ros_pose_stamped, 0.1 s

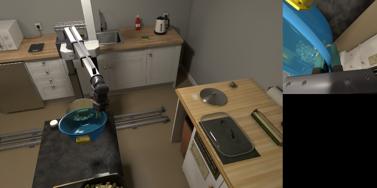R 912 169 1208, 19 -19 -96, -68 68 -27, 9. Base. Camera 1758 237 2107, -73 17 -67, 23 97 0
pose: {position: {x: 0.9123, y: 0.1690, z: 1.2078}, orientation: {x: -0.377, y: 0.916, z: -0.124, w: 0.055}}
gripper: {position: 0.0092}
base: {forward: 0.0000, left: 0.0000, turn_left: 0.000}

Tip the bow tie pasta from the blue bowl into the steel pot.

pose: {position: {x: 0.9286, y: 0.1560, z: 1.2088}, orientation: {x: -0.390, y: 0.910, z: -0.132, w: 0.058}}
gripper: {position: 0.0000}
